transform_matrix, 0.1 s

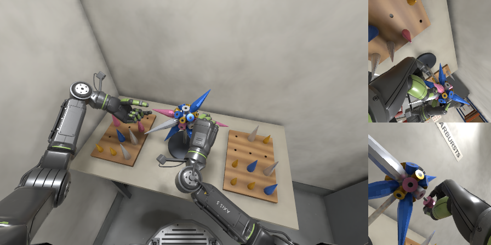R 462 -82 947, 76 -40 -51, 54 -7 84, 10, tips 15 32 124, 15 68 125, 7 45 63, -10 43 56, -22 42 51. L 530 143 947, -8 -100 4, -15 6 99, 21, tips 15 -22 124, 15 -72 125, 6 -44 74, -10 -40 66, -21 -39 60. Base. Head 0 52. Camera 98 1 1417, 61 0 -79, 0 -100 0
right matrix: 0.372 0.535 0.758 0.462 0.913 -0.066 -0.401 -0.082 -0.165 0.842 -0.514 0.947; gripper: 0.010; thumb: 0.015 0.032 0.124; index: 0.015 0.068 0.125; middle: 0.007 0.045 0.063; ring: -0.010 0.043 0.056; little: -0.022 0.042 0.051
left matrix: 0.985 -0.153 -0.076 0.530 -0.068 0.055 -0.996 0.143 0.157 0.987 0.044 0.947; gripper: 0.021; thumb: 0.015 -0.022 0.124; index: 0.015 -0.072 0.125; middle: 0.006 -0.044 0.074; ring: -0.010 -0.040 0.066; little: -0.021 -0.039 0.060
base: 0.000 0.000 0.000
head: 0.000 0.907

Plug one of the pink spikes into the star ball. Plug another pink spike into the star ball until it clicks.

right matrix: 0.372 0.536 0.758 0.463 0.914 -0.066 -0.401 -0.076 -0.166 0.842 -0.514 0.947; gripper: 0.000; thumb: 0.017 0.044 0.120; index: 0.017 0.055 0.122; ring: -0.010 0.042 0.056; little: -0.021 0.041 0.051
left matrix: 0.985 -0.154 -0.076 0.530 -0.068 0.056 -0.996 0.143 0.157 0.987 0.044 0.947; gripper: 0.020; thumb: 0.015 -0.023 0.124; middle: 0.006 -0.044 0.075; little: -0.021 -0.039 0.059
head: 0.000 0.909
